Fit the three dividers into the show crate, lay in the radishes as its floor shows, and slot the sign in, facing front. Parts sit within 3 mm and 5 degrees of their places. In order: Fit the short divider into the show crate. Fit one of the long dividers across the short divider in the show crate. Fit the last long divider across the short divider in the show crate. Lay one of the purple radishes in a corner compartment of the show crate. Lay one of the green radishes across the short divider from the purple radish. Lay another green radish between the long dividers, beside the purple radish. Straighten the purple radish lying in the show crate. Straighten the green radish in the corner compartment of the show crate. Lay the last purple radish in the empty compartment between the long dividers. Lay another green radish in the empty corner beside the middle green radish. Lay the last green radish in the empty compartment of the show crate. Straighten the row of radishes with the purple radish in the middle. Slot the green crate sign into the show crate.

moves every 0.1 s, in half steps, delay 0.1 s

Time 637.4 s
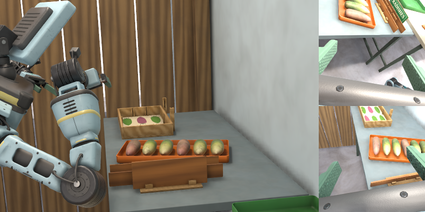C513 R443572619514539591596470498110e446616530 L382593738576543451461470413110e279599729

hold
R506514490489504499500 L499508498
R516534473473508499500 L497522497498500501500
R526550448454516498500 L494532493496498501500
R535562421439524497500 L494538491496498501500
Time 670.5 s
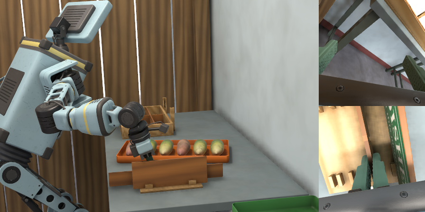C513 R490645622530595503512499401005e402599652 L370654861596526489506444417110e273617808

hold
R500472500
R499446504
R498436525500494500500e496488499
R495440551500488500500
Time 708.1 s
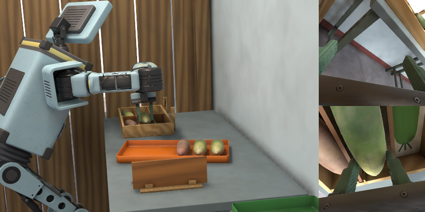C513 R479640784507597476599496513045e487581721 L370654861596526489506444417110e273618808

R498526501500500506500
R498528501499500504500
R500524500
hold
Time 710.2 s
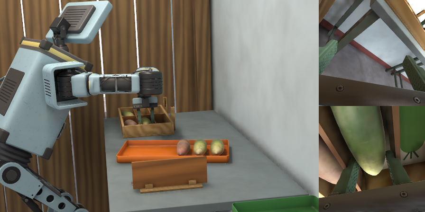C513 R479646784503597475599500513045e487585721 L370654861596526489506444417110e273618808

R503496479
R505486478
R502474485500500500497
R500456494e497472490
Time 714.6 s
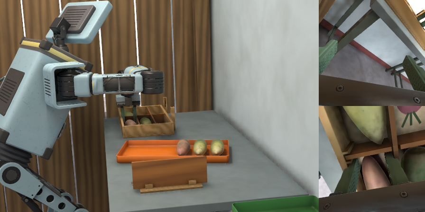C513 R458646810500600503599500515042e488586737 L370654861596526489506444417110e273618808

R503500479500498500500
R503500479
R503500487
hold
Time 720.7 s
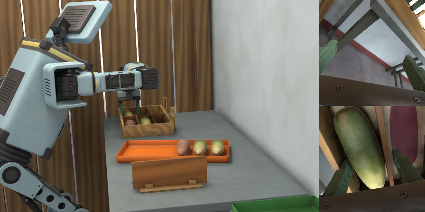C513 R457644835501600496599500513066e483585764 L370654861596526489506444417110e273618808

R491462529
R482480558
R477496576500500500476
R477504570
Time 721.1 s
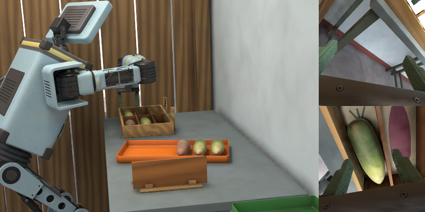C513 R455635842500600496599500513066e480580771 L370654861596526489506444417110e273618808

R484504550
R494504524
hold
R500500500
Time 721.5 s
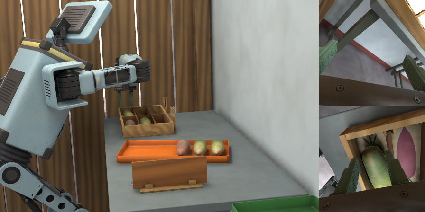C513 R452636854501600496599500513042e474581781 L370654861596526489506444417110e273618808

hold
hold
hold
R499516504
R498534509500498500500
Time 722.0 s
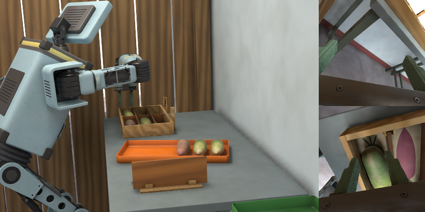C513 R452636854501600496599500513042e474581781 L370654861596526489506444417110e273618808

R500542506
R501538502500498500500
R502528491
R502516485
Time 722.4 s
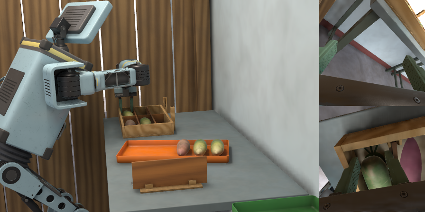C513 R451645855501600496599500515042e473585782 L370654861596526489506444417110e273618808

R501506487
hold
hold
R500500500500498500460
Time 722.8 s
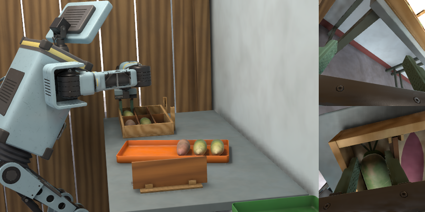C513 R452646853501600496599500514042e475586781 L370654861596526489506444417110e273618808

R500500500500498500460
R500500500500500500460
hold
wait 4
R500500506500504500500
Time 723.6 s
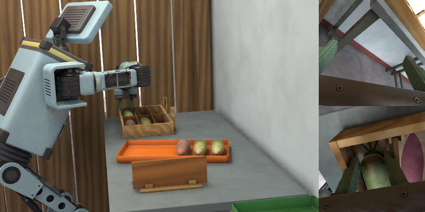C513 R452646853501600496599500515040e475586781 L370654861596526489506444417110e273618808

R499500513500506500500
R498500515500506500500
R497500513500506500500
hold
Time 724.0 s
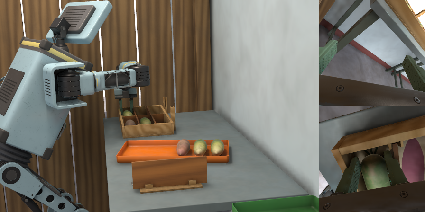C513 R451646855501600496599500511040e473586782 L370654861596526489506444417110e273618808

R501500502
hold
hold
R500500500500500500510
R500500500500500500503
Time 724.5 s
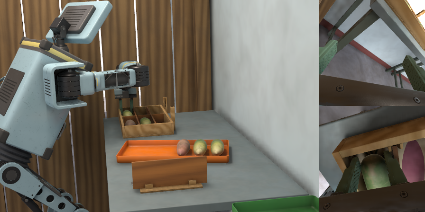C513 R451646856501600496599500510040e473586783 L370654861596526489506444417110e273618808

hold
R499498504500498500500
R500496508500496500500
R500486508500496500500
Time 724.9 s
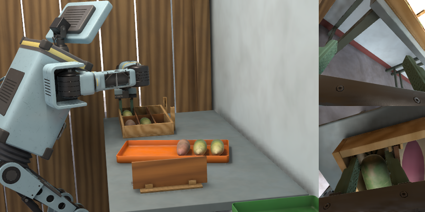C513 R451646856501600496599500511043e473586784 L370654861596526489506444417110e273618808

R501474504500496500497
R501458502
R501448498500502500500
R507446480502512501500
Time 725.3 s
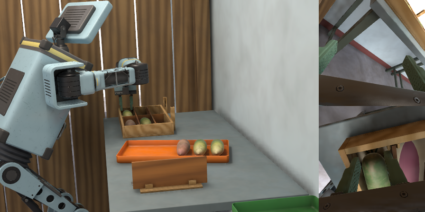C513 R451640857501600496599500514040e472583784 L370654861596526489506444417110e273618808

R517452456504526499500
R532464423508546498500
R543474398512562499516
R548486384515568496500e552486368
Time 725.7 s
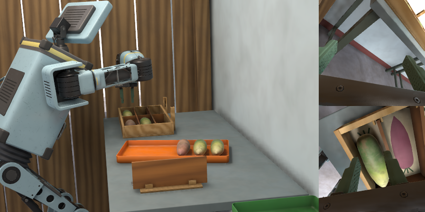C513 R455630848501600499600499493040e478578774 L370654861596526489506444417110e273618808

R550494382517570494500
R550498382519572493500
R552500381519572493500
R552502381517572494500
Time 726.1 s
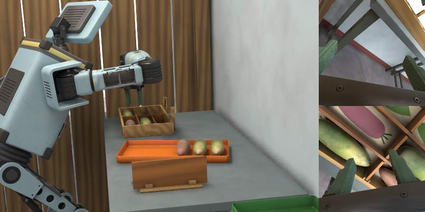C513 R466628822509599511582499443056e488576743 L370654861596526489506444417110e273618808

R552502381515570494500e487502363
R551500379514570496500
R551500377512570499500
R549502378510570499500
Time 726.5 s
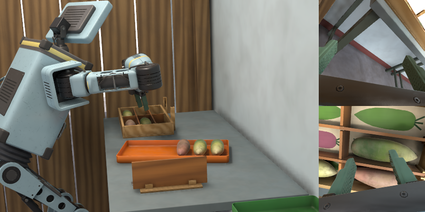C513 R478628795521597516541506409056e485578711 L370654861596526489506444417110e273618808

R549502378506570500500
R548502376505570503500
R548502376505570505500
R546502374502570506500
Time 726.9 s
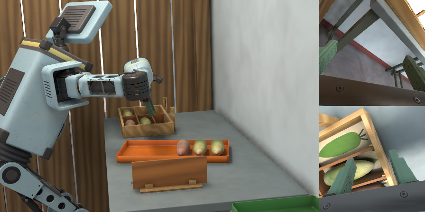C513 R488628768527596509488512401056e472581685 L370654861596526489506444417110e273618808

R546502374500570506500
R546502374498570507500
R544502375496570507500
R542502375492572508500
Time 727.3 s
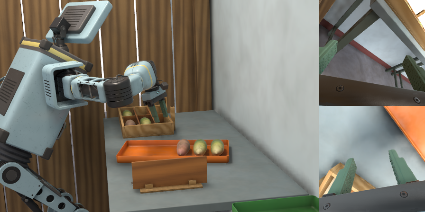C513 R498628739524597496439511422056e457583670 L370654861596526489506444417110e273618808

R542502375489572507500
R542504375487572507500
R542508375487572507500
R538514385489566505500
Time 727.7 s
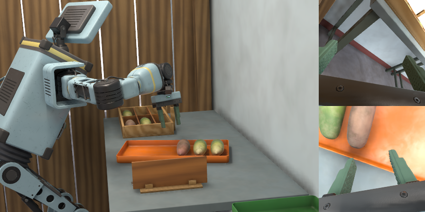C513 R507629711511597479406503466056e450584664 L370654861596526489506444417110e273618808

R534518400491558504500
R525524429492542502500
R517526461496524501500
R508518483498510499500
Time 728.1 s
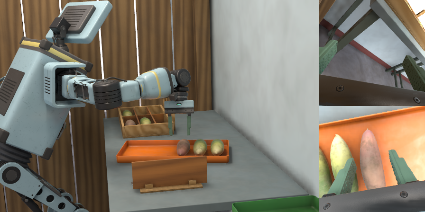C513 R514633689496596471400498509056e450584664 L370654861596526489506444417110e273618808

hold
hold
hold
hold
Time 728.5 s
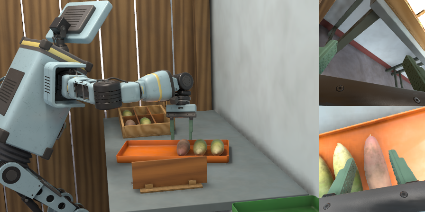C513 R515635687495595470401499514056e450584664 L370654861596526489506444417110e273618808

hold
R502498501
hold
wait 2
R500526500501502502500
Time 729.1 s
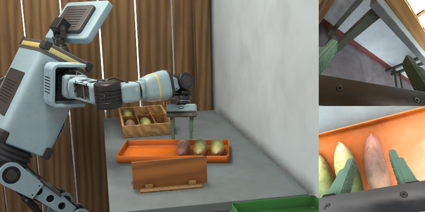C513 R515635687495595470401499513056e450584664 L370654861596526489506444417110e273618808

R500550500
R500554500
R498546501
R498526501
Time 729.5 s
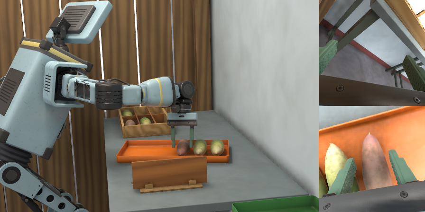C513 R515645687494595470401498514056e451585665 L370654861596526489506444417110e273618808

R500510500
hold
hold
R500500500500500500460
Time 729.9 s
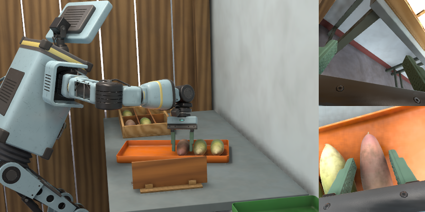C513 R515647687494595470401498514056e451585665 L370654861596526489506444417110e273618808

R500500500500500500460
R500500500500500500460
R500500500500500500490
R500500500500500500490
R500500500500500500490
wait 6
R498502499
hold
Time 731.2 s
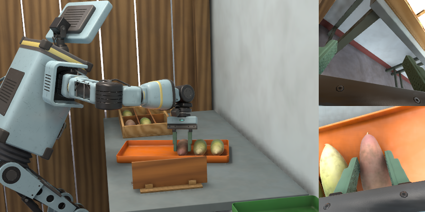C513 R515647687494595470401498514043e451585665 L370654861596526489506444417110e273618808

hold
hold
R500478500
R497456505500498500500
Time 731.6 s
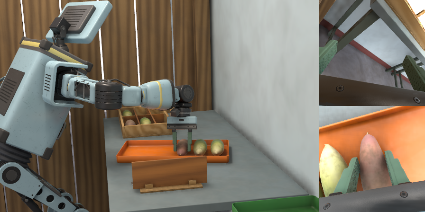C513 R514647687494595470401498514043e451585665 L370654861596526489506444417110e273618808

R493446529501484498500
R488448555501466498500
R483458585503446497500
R477470611505432495500
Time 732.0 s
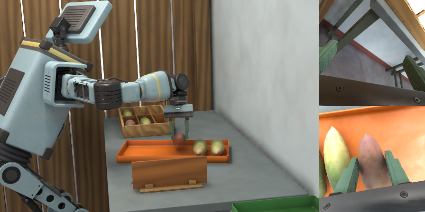C513 R513636695501596471400500496043e450584664 L370654861596526489506444417110e273618808

R473480625508426492500
R471488627510422491500
R471492627511422493500
R470494630509424496500
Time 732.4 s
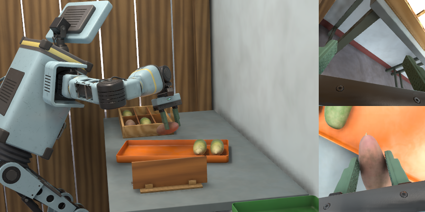C513 R507632723521596482419507442043e453584666 L370654861596526489506444417110e273618808

R470496630507424496500
R468496630503424497500e553502546
R466494629499424498500e562498562
R465492627498424499500e562500573
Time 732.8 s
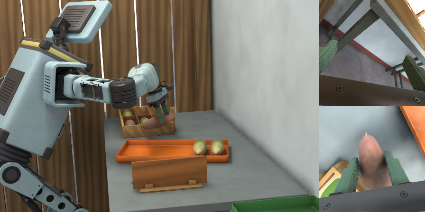C513 R500631751528596501464511407043e463585675 L370654861596526489506444417110e273617808

R465494625493426498500e565504582
R463496628493428498500e563500597
R463496628491428498500e558502603
R463494628493428496500e549500607
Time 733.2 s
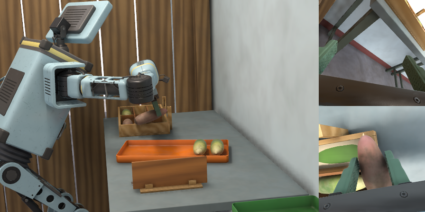C513 R493629779526596511521505402043e478585693 L370654861596526489506444417110e273618808

R464496623492428494500e539496610
R464492623494426493500
R462494624495426497500
R462494624498426499500
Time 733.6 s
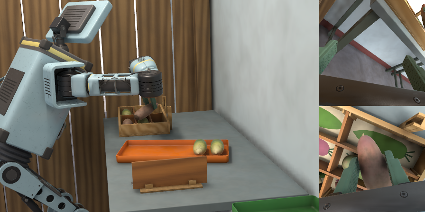C513 R484629807522596519571498429043e487585718 L370654861596526489506444417110e273617808

R460496624500426500500
R460498622501424502500e498500602
R461504618502428501500e490502598
R465510604502434501500
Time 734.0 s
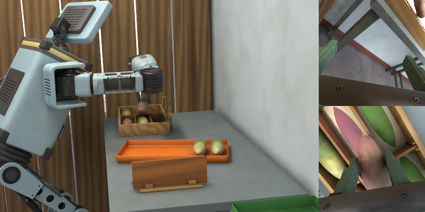C513 R476629835507596527598498479043e488585742 L370654861596526489506444417110e273618808

R475520577501450502500
R486530549501470502500
R493536522501486502500
R499538504
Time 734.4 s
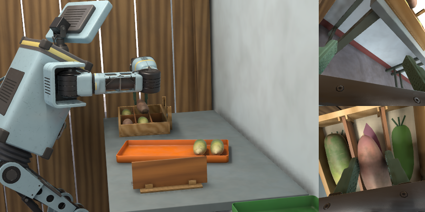C513 R470634850497596528599500512043e485588758 L370654861596526489506444417110e273617808

R503524497
R505510495
hold
R504502493
R505502495500502500500
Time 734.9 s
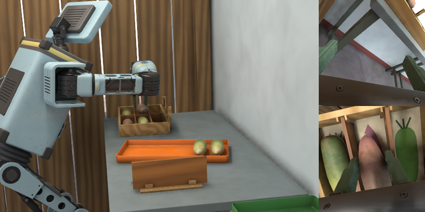C513 R470638851496596528599500513043e485591759 L370654861596526489506444417110e273618808

R503500503501504504500
R499496513502506508500
R497494521504506509500
R497494521506506509500
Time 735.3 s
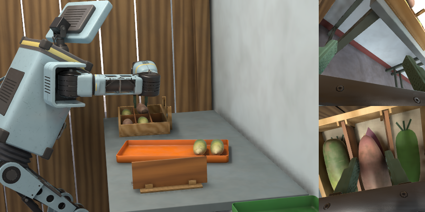C513 R470638853493595530599504510043e484592759 L370654861596526489506444417110e273618808

R497494513
hold
hold
hold
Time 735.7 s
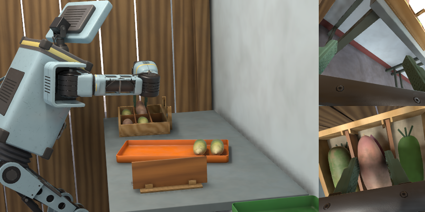C513 R469637855491594533599506508043e484593761 L370654861596526489506444417110e273618808

R503506497498504486500
R505512497497506472500
R501510498496504478500
R499506498
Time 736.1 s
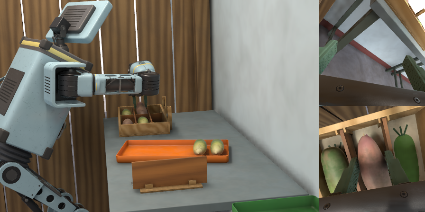C513 R470639855504595531600494506043e484591761 L370654861596526489506444417110e273618808

R498504499
R496502499501500502500
R496502501499500504500
R498506501498500509500
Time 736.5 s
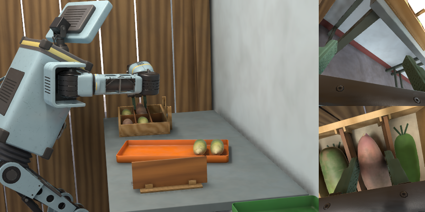C513 R469640855504595531600494505043e484591762 L370654861596526489506444417110e273618808

R500510500500500508500
R502512499499500504500
R499514498499500502500
R499518498501500504500
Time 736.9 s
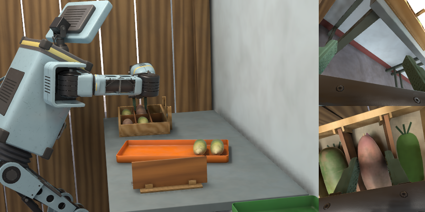C513 R469642855500595530600498505043e483593762 L370654861596526489506444417110e273617808

R500520500
R502518499
R500512500
hold
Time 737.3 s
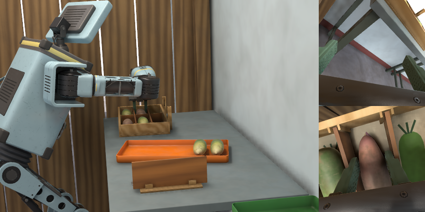C513 R469646855498595531600500505043e483595761 L370654861596526489506444417110e273618808

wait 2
R501500502
hold
R501500502
R501500502500500500510
hold
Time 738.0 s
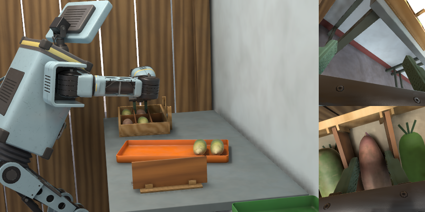C513 R469646855498595531600500505043e483596761 L370654861596526489506444417110e273618808

hold
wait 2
R501500502500500500496
hold
hold
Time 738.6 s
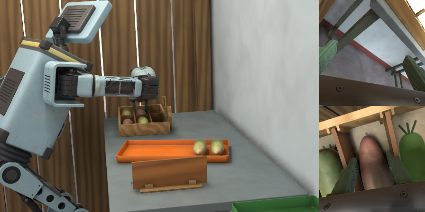C513 R469646855498595531600500505047e483596762 L370654861596526489506444417110e273618808

hold
hold
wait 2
R499498511
R497496521
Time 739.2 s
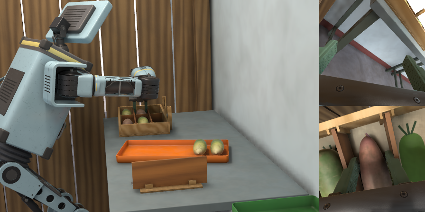C513 R469646856498595531600500505044e483596762 L370654861596526489506444417110e273618808

R497488521
R500476515500500500496
R500458506
R501446498500502500500
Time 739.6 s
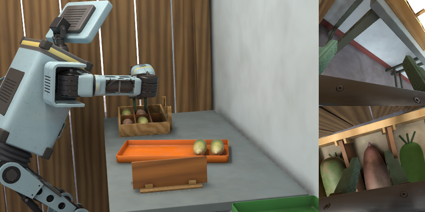C513 R469642859498595530600500506040e482594766 L370654861596526489506444417110e273618808

R510444477500514500500
R521452453500528500500
R535464421499544498500e525470429
R546476391499560498516
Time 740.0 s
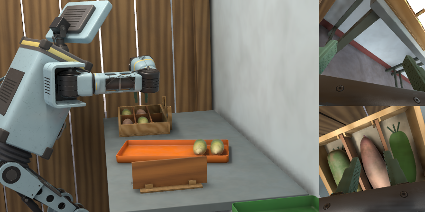C513 R472631852503595531600500490040e484588761 L370654861596526489506444417110e273618808

R551486377498568499500
R550492375498570501500
R550498373499570502500
R550502373499568504500
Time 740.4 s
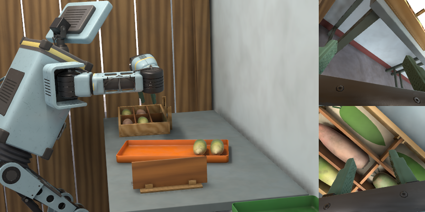C513 R483628825519595524582499442056e488585739 L370654861596526489506444417110e273618808

R548504374502568506500e491498393
R548504374504568507500e482500391
R548502374506568507500e473500389
R546504374508568506500e464504387
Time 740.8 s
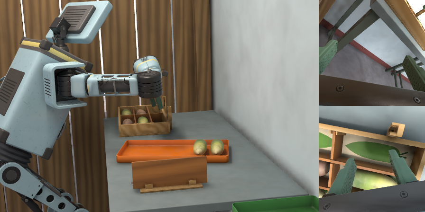C513 R494628797525596515542503409056e486585715 L370654861596526489506444417110e273618808

R546502374510568506500e456502394
R546502376508566506500e452500403
R548500376507568504500e446494411
R546502374505568503500e444498420
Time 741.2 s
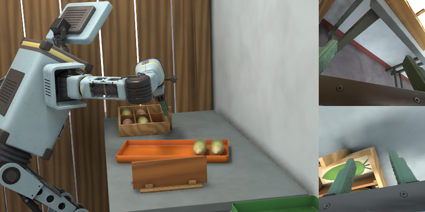C513 R504629769527596508491511401056e476585691 L370654861596526489506444417110e273618808

R546502374502568501500
R545504372499568502500
R545500370496570501500
R543502371493570504500
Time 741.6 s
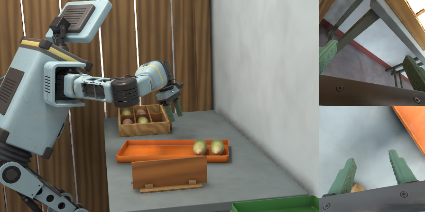C513 R514629741527596495442512419056e465584676 L370654861596526489506444417110e273617808

R543502371491570506500
R541502373489570507500
R539504374488570509500
R538506376490570509500
